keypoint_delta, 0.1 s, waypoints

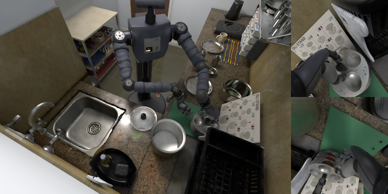R 327 912 520, 75 20 -63, -15 98 13, 18, tips 15 30 124, 21 64 126, 4 63 125, -13 64 122, -28 66 109. L 426 875 444, 0 100 -1, -92 0 38, 43, tips 16 -18 124, 24 -75 125, 7 -76 125, -10 -40 66, -22 -40 59. Base. Camera 1028, 1 81 59, 100 -1 0

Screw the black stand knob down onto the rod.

R501498501500499498497507500t500500501i500500500m500501500r500500500l500500500 L500500500496500503505500502t500500500i501500500m500500500r500500500l501501501 B500500500
